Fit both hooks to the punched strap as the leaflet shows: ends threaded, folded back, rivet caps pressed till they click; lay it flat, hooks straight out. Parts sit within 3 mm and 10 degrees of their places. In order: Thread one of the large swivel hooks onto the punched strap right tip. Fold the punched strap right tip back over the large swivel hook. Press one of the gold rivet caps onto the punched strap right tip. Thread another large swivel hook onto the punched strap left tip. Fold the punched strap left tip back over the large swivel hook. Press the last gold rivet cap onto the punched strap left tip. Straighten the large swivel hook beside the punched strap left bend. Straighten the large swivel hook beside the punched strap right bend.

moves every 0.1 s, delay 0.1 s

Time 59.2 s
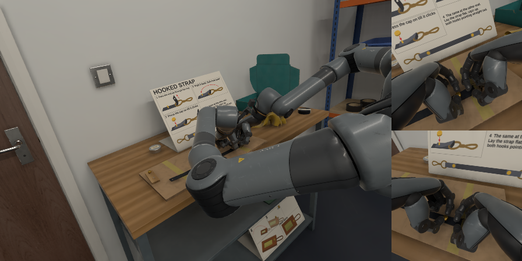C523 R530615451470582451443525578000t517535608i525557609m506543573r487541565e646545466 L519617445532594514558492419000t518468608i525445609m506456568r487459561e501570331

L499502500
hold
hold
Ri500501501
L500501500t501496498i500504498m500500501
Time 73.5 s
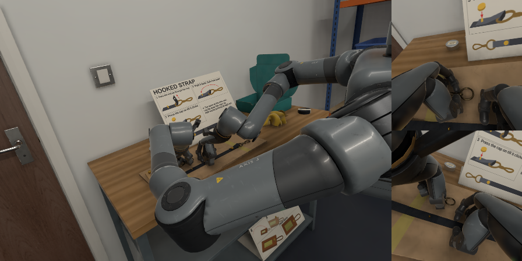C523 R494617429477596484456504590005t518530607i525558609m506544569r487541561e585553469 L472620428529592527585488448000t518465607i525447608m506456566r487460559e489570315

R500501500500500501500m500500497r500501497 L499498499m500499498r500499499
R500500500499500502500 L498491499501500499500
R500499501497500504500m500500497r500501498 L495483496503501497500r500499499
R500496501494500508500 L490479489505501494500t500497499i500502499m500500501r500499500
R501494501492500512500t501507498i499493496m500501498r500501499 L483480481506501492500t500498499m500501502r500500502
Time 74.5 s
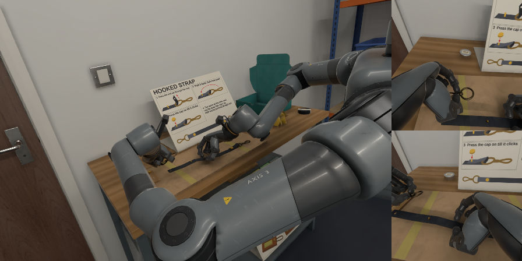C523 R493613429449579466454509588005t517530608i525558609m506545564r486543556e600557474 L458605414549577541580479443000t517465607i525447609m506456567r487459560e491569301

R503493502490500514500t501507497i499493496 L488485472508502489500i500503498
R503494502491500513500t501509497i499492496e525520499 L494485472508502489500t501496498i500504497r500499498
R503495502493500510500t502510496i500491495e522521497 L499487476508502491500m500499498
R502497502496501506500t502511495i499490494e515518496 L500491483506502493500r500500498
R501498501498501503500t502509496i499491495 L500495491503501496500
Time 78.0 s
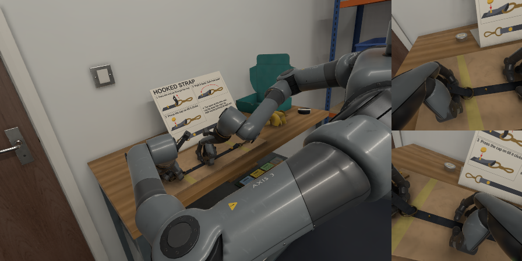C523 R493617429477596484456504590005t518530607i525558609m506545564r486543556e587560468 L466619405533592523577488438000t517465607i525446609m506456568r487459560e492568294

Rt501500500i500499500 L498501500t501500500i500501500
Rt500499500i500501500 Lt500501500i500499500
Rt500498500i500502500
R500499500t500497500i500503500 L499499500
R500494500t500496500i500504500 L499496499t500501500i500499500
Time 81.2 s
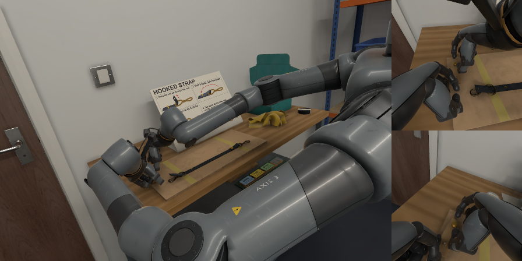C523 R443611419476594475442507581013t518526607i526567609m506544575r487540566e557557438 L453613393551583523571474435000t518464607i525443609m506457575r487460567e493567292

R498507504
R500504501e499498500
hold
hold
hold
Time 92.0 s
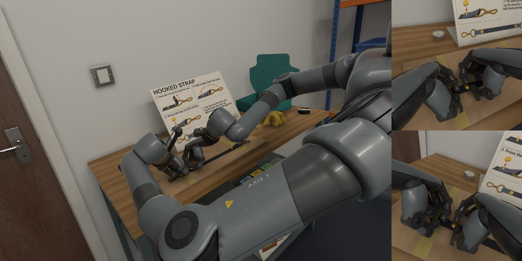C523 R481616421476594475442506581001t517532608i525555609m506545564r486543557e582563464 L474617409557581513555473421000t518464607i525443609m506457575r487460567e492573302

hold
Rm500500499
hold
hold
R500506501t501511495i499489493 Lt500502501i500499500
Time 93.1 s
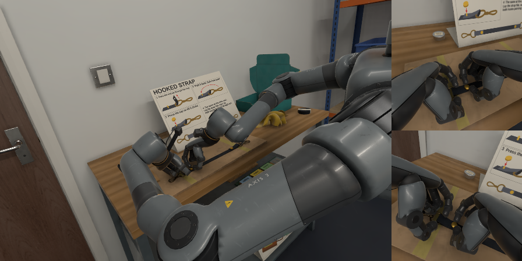C523 R481616421476594475442507581003t517531607i525556609m506545563r486543557e582562464 L474616409557581513555473421010t517471607i526433609m506457575r487460567e492572302

R519482511502506509500i501508500m500500506r500498506 L499490498500499501500
R527484517503509511500t500499500m500500506r500497507e527499515 L499489496500498503500
R532487520503511512500m500500506r500499506e531500515 L497490494500497505500
R536491522503513512500m500500505r500500504e534504513 L495491492500497506500
R540494524503514509500m500499505e534503511 L495492491500497506500
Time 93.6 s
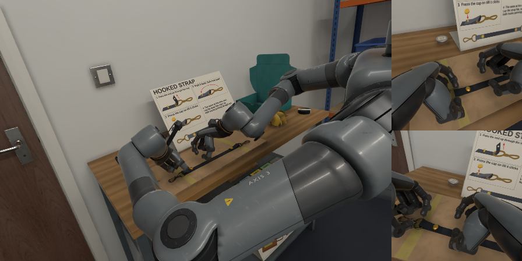C523 R492608428458589484453494588010t517528607i526564609m506544570r487540564e593561471 L473611407553584514559476423009t517472607i526435609m506457575r487460567e491569299

R543496526503515504500e533499510 L494494491500496506500
R543498527502515499500e530497508 L494496491501496506500
R540501526500515494500e525494507 L494497490500496507500
R537503523499514490500e519493505 L495499490500496507500
R533504521498512487500e515491504 L494500490500496506500
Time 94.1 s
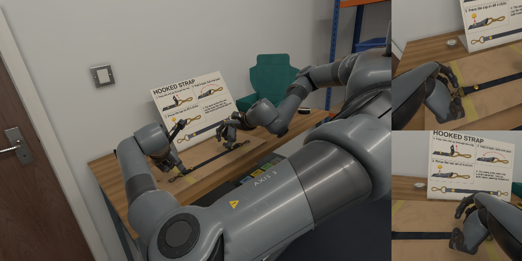C523 R514606442452588500478488597010t517528607i526564609m506543575r487541566e611561476 L469608402541589518566484427009t517472607i526435609m506457575r487460567e492565292

R530505519496511485500e512490503 L494501491500497506500
R528507518496510484500 L495501492500497505500
R526508516496509484500 L497502494501497504500
R520507513496507487500 L498502496500498503500
R514506509497505490500 L498501497500499502500
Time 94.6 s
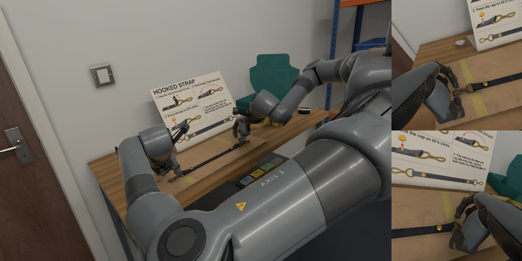C523 R531609452476597502496497600010t517528607i526564609m506543575r487541566e618556477 L466609398531593521572491431009t517472607i526435609m506457575r487460567e493562286

R508504505
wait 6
R500500499
hold
hold
hold
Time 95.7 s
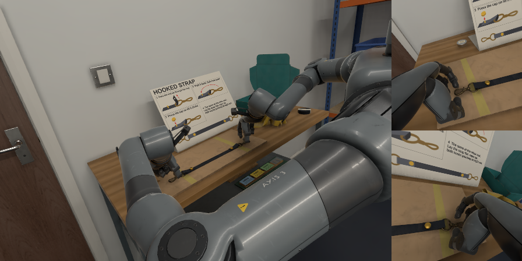C523 R536610454484599500501500600010t517528607i526564609m506543575r487541566e619556477 L466609397529593521573493432009t517472607i526435609m506457575r487460567e494561285

L506503510499499502500
L511506520498499504500
L515508527497498505500
L517509529496498506500
L514507523497498505500
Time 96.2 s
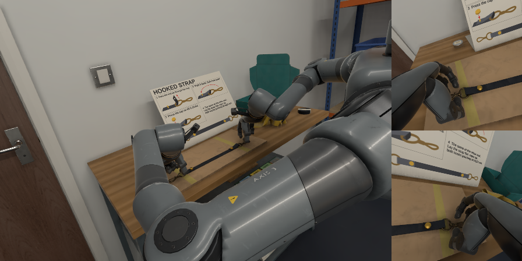C523 R535610454484599500501500600010t517528607i526564609m506543575r487541566e619556477 L471612406523596518574494433009t517472607i526435609m506457575r487460567e491563292

R500500500 L509505515498498503500
L504508507
L501511502
L500512499
L499510499
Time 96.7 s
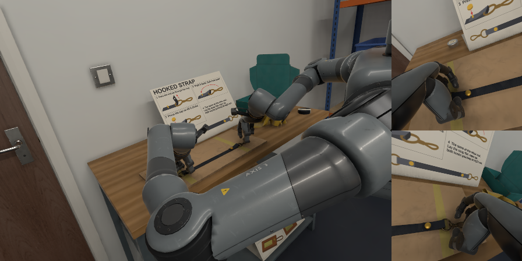C523 R535610454484599500501500600010t517528607i526564609m506543575r487541566e619556477 L474617412519597516576495435009t517472607i526435609m506457575r487460567e490565300

L498506498
R501500501 L496502497
R505502506500495500500 L495500496
R510503511500489500500 L495500496
R512503511500489500500 L497499497
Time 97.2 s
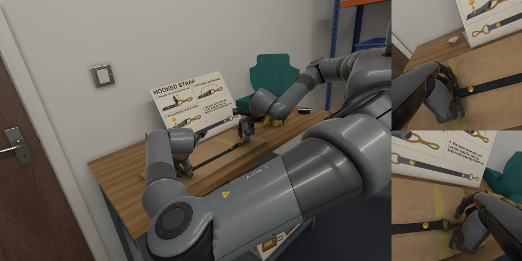C523 R537611456485599499495501600010t517528607i526564609m506543575r487541566e621555478 L472619410519597516576495435009t517472607i526435609m506457575r487460567e490566298

R510504509500491500500
R505508505500494500500 L500495500
R501511501 L498492498
R500511500 L486492488
R500507500 L475496477
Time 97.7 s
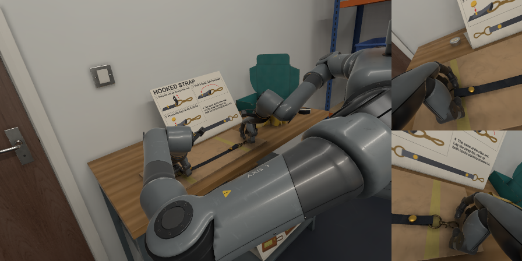C523 R540615459485599497484501599010t517528607i526564609m506543575r487541566e631552477 L471617409519597516576496435009t518472607i526435609m506457575r487460567e490565298

R499503502 L475501478
R497501503 L482505485
R497500504e498496501 L491507493
R497500505 L497507499
L499504502
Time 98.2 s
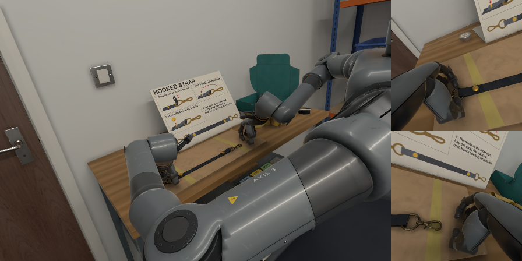C523 R539617460485599497484501599010t517528607i526564609m506543575r487541566e630552478 L461618400519597516576496435009t518472607i526436609m506457575r487460567e491563291

R500499501 L499503503t500501500
R500495499 L498502503t500498500i500502500m500500499r500500499
R500491497499501500500 L497502504t500496499i500504499m500500497r500500497
R495488491499506500500
R489486485500511500500 L500501501t500497500m500500497r500500497
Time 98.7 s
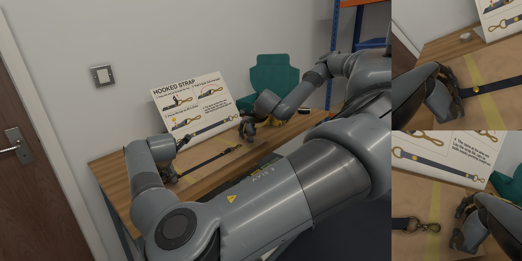C523 R539614460485599496486501599010t517528607i526564609m506543575r487541566e630551478 L460619402519597516576496435006t518470606i525439608m506456573r487460565e491564293

R487488484501511500500 L501496499m500500497r500500497
R489493487500509500500 L502491497500501500500t500500501i500500501m500500497r500500497
R494497492500506500500 L507484492502502498500t500503501i500497501r500499498
L511479488504502495500m500500501r500500501
L512481487504502494500i500497501m500500506r500500506
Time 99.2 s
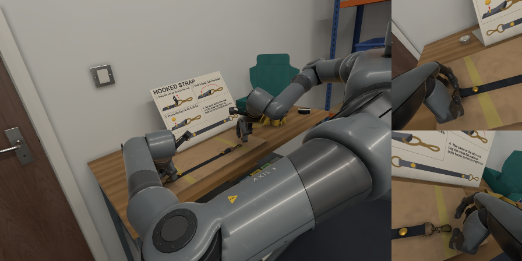C523 R534610454484599500502501600010t517528607i526564609m506543575r487541566e617556477 L462614400522596517575495434006t518470607i525438608m506456569r487459561e491562291

L509487490503502495500
L505494495r500500504
R500500501
hold
hold
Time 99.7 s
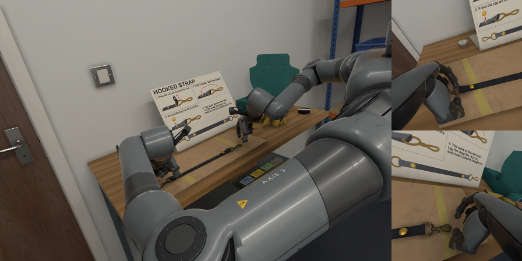C523 R534609454484599500502501600010t517528607i526564609m506543575r487541566e617556477 L465609396527594520573493432009t517471607i526436609m506456575r487460567e493560285

L489500492501501499500
L478500485
L477501484501501499500
L482501488
L490500493
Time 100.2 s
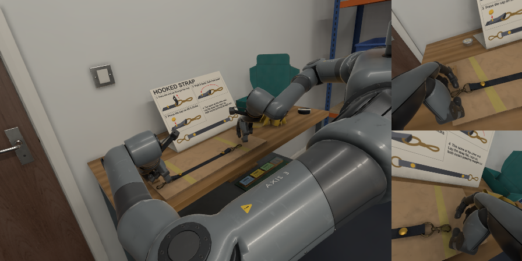C523 R534609454484599500501501600010t517528607i526564609m506543575r487541566e617556477 L458609391529593521572493431009t517471607i526436609m506456575r487460567e494560283

hold
hold
L500500500
R498500499500499500500
R489501494499495501500
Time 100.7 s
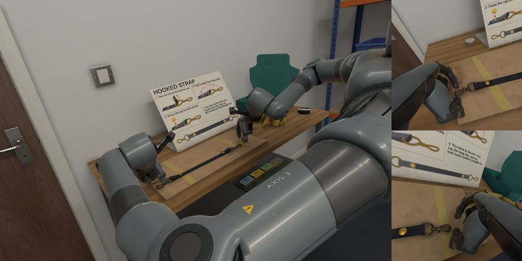C523 R534609454484599500501501600010t517528607i526564609m506543575r487541566e617556477 L456609390529593521572493431009t517471607i526436609m506456575r487460567e495560282

R479503488499490503500
R471504484499486504500e486504498
R469504482498484505500e485502497
R474503484498486504500
R481503489499490503500
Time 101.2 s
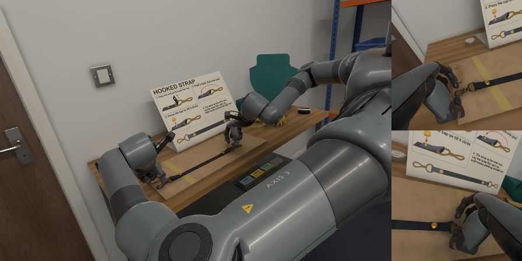C523 R521611446479598493479503598010t517528607i526564609m506543575r487541566e611558476 L456609390529593521572493431009t517471607i526436609m506456575r487460567e495560282

R490507495
R498511499
R501511500
R501509501500500501500
R503506502
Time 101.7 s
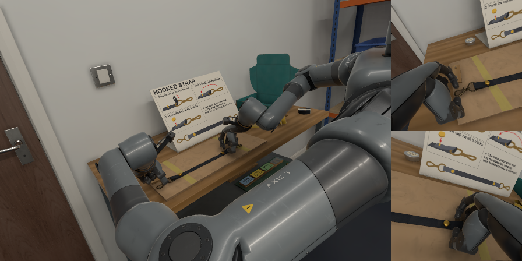C523 R517616444478597491473503596010t517528607i526564609m506543575r487541566e609560476 L456609390529593521572493431009t517471607i526436609m506456575r487460567e495560282

R505503504
R508500505
R509500506
R511500507
R512500508t500500501
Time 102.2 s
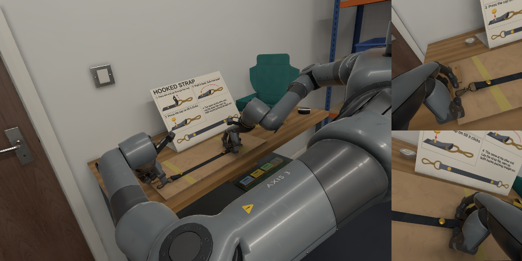C523 R521617447478597491473503596010t517528607i526564609m506543575r487541566e613560476 L456609390529593521572493431009t517471607i526436609m506456575r487460567e495560283

R511500508
R509500507e510492502
R507500506t501501500
R506500504
R504500502
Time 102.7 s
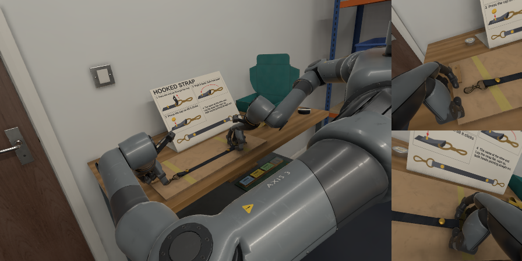C523 R526617450477597491473503596010t517528608i526565609m506543575r487541566e619557477 L456609390529593521572493431009t517471607i526436609m506456575r487460567e495560283

R503500502t500501500
R501500501
R500499500 L500500500
R499495499
R499490499
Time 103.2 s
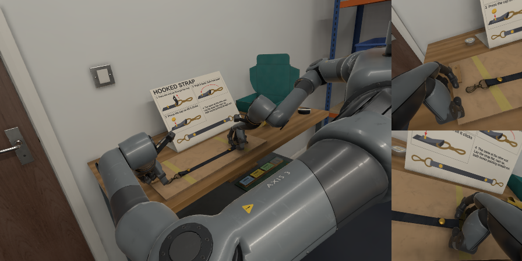C523 R527617451478597491473503596009t518529608i526565609m506543575r487541566e621556477 L456609390529593521572493431009t517471607i526436609m506456575r487460567e495560283

R499487499
R501488500500501500500
R506491501500505499500
R511494501501510497500
R514495501502514496500
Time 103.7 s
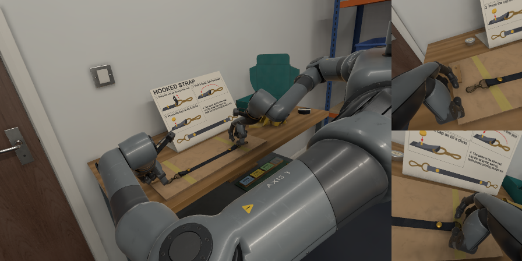C523 R528611451478597492478503598009t518529608i526565609m506543575r487541566e621554478 L456609390529593521572493431009t517471607i526436609m506456575r487460567e495560283

R515496501502516495500t500499500
R512497501501514496500e489501499
R509497501501510497500
R505498500501505498500
hold
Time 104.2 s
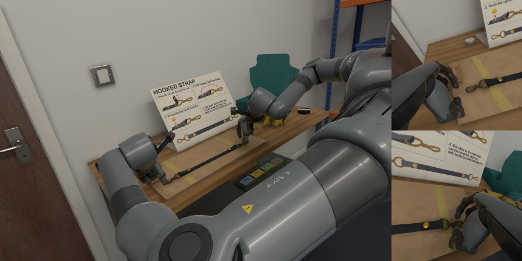C523 R535609452483599500501501600010t518528608i526565609m506543575r487541566e617555478 L456609390529593521572493431009t517471607i526436609m506456575r487460567e495560283

hold
R494502499499495501500
R487504498499489503500
R482505497499486504500
R481505496498484504500
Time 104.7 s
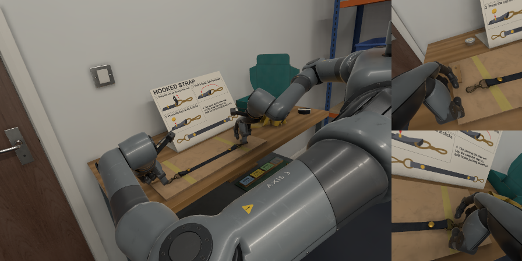C523 R531610451481598497491501600010t518528608i526565609m506543575r487541566e617555477 L456609390529593521572493431009t517471607i526436609m506456575r487460567e495560283

R484504497498486504500
R489504498499490503500
R494507498
R498511499 L501501502499500501500
R500512500 L504506512497499503500
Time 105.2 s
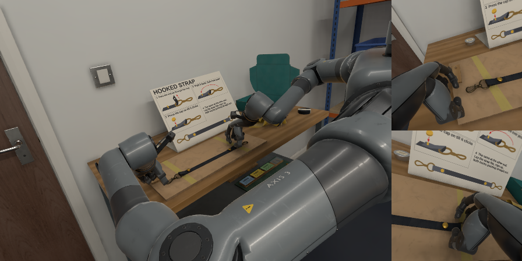C523 R524613449478597491474503596010t518528608i526565609m506543575r487541566e618556477 L456609390529594521572493431009t517471607i526436609m506456575r487460567e495560282

R501510501 L508511522496498505500e493507518
R503506503 L509512523496497506500
R506502504 L507511519496498506500
R507500504e509493502 L505511510
R506500503 L502512503
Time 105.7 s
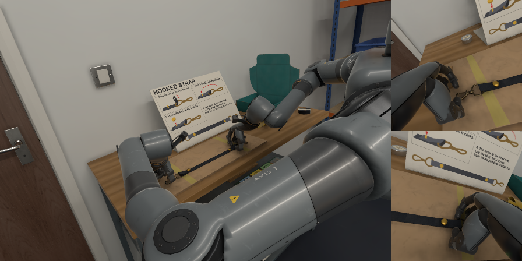C523 R526617451478597491474503596010t518528608i526565609m506543575r487541566e619558477 L459615399520597515574495433009t517471607i526436609m506456575r487460567e492562290

R503500502t499500500 L500511500500499500500
L500507500
L500503500
hold
Rt500501500
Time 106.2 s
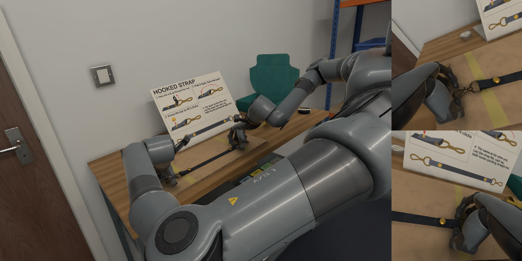C523 R527617451478597491474503596010t517528608i526565609m506543575r487541566e621556477 L459619400520597515575495434009t517471607i526436609m506456575r487460567e492564291

hold
R500500500500499501500t500498500i500503500
Rt500497500 L499500501501500500500
R501500500500499501500 L498500502
R501499500 L497500503
R500498500 L497500503
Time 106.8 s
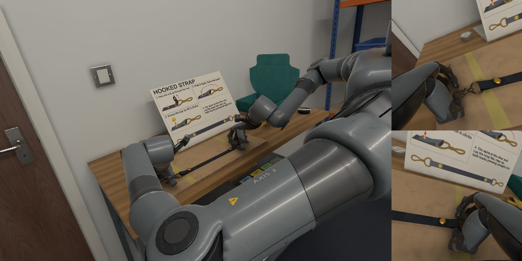C523 R527617451477597491472502596013t517526608i526567609m506543575r487541566e622556477 L459619400520597516575496434009t517471607i526436609m506456575r487460567e492564292

R500494500 L499500502
R500490500 L500498501
R501488500 L501495499
R503488501 L502491498
R513493507501502498500 L501489499
